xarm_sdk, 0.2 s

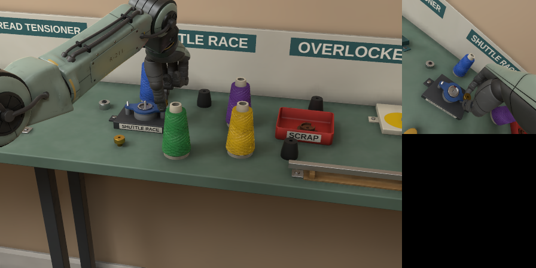R 640 29 60, 0 0 -100, 93 36 0, 4, tips 18 40 148, 23 73 149, 8 52 86, -13 48 76. Camera -157 -558 546, 74 45 -50, 53 -85 1
arm.set_servo_cartesian([640.1, 29.1, 60.4, 180.0, 0.2, 111.1])
arm.set_gripper_position(26)
arm.move_thumb(18.2, 39.9, 147.8)
arm.move_index(22.8, 73.3, 149.5)
arm.move_middle(8.1, 51.6, 86.2)
arm.move_ring(-13.3, 48.5, 76.1)

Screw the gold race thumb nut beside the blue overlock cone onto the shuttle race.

arm.set_servo_cartesian([640.3, 29.1, 61.5, 180.0, 0.2, 101.1])
arm.set_gripper_position(0)
arm.move_thumb(24.4, 76.2, 131.3)
arm.move_index(27.9, 37.7, 131.9)
arm.move_middle(8.1, 51.6, 82.2)
arm.move_ring(-13.3, 48.5, 73.5)
